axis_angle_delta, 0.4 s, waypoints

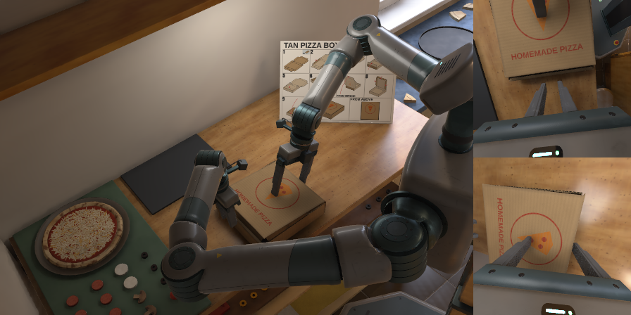R 501 -76 61, 9 27 -96, -33 -90 -28, 108. L 581 146 91, -4 -10 -99, -94 34 0, 30. Base. Camera -31 844 1279, 44 -55 -71, -83 -55 -9

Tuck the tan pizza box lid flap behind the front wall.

right position: 0.2 0.4 -0.6; rotation: -0.94 0.34 0.00 6.3; gripper: 10.8
left position: 0.7 2.1 1.9; rotation: 0.61 0.78 -0.12 0.1
base: 0.0 0.0 0.0
